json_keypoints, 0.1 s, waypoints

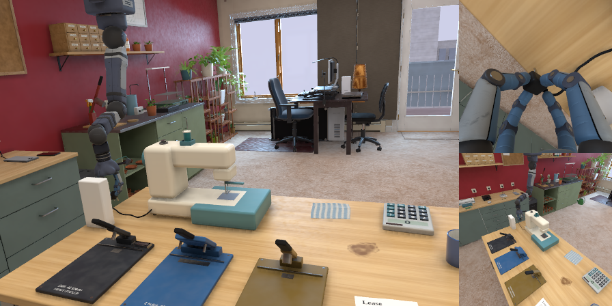R 318 50 830, -2 8 -100, 100 -8 -3, 34, tips 0 -21 145, 18 2 145, -1 29 148, -19 1 145. Base. Camera 1615 822 1345, -95 -18 -26, -17 98 -7
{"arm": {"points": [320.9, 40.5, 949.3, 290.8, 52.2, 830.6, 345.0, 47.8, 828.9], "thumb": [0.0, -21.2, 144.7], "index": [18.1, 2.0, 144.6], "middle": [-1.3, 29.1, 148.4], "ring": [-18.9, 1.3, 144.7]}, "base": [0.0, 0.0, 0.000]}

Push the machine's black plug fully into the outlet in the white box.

{"arm": {"points": [312.6, 44.8, 951.3, 299.4, 51.6, 830.5, 339.3, 54.3, 833.0], "thumb": [0.0, 10.5, 123.0], "index": [-21.8, 0.5, 112.1], "middle": [0.1, -22.8, 103.4], "ring": [21.4, 0.2, 110.8]}, "base": [-0.2, 0.1, 0.000]}
